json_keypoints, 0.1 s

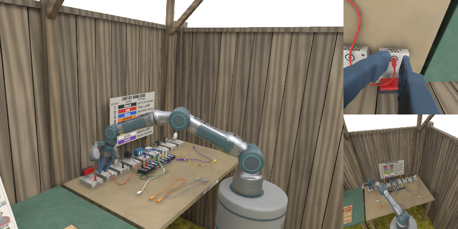R 787 285 945, 26 15 -95, 22 95 21, 20. Base. Camera -215 1284 1619, 47 -85 -23, -87 -50 5
{"arm": {"points": [755.6, 267.9, 1059.0, 783.0, 266.3, 940.5, 791.7, 304.4, 948.7]}, "base": [0.0, 0.0, 0.000]}

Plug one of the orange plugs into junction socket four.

{"arm": {"points": [735.0, 251.1, 1082.7, 750.8, 260.5, 962.5, 764.0, 296.5, 973.6]}, "base": [0.1, 0.1, 0.000]}
